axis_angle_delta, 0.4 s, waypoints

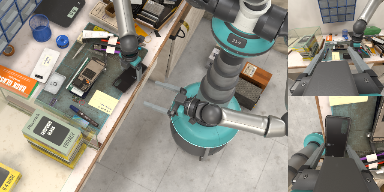R 203 -341 37, 1 6 -100, -18 -98 -6, 72. L 340 -185 252, 0 -96 -28, -100 0 0, 80. Camera 994 47 1728, -39 -16 -91, -46 89 4

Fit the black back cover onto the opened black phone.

right position: 4.2 -0.1 6.1; rotation: 0.37 -0.47 0.80 26.4; gripper: 6.9
left position: 0.0 0.0 0.0
